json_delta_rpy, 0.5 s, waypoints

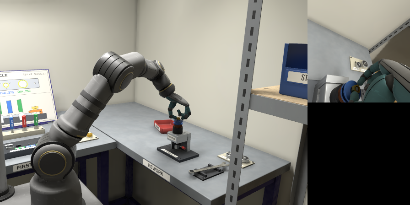R 562 75 142, 0 1 -100, 77 -63 -1, 8, tips 15 25 91, 15 53 92, 6 36 61. Base. Camera -156 -685 466, 60 77 -24, 80 -60 4

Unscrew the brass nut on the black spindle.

{"arm": {"position": {"x": 1.3, "y": 0.7, "z": -0.4}, "rotation": {"roll": -0.5, "pitch": 0.1, "yaw": 4.0}, "grip": 0.00, "thumb": {"thumb_x": 1.5, "thumb_y": 14.1, "thumb_z": -6.6}, "index": {"index_x": 2.5, "index_y": -13.5, "index_z": -7.1}, "middle": {"middle_x": 0.0, "middle_y": 0.0, "middle_z": -1.9}}, "base": {"forward": -0.1, "left": 0.0, "turn_left": 0.0}}
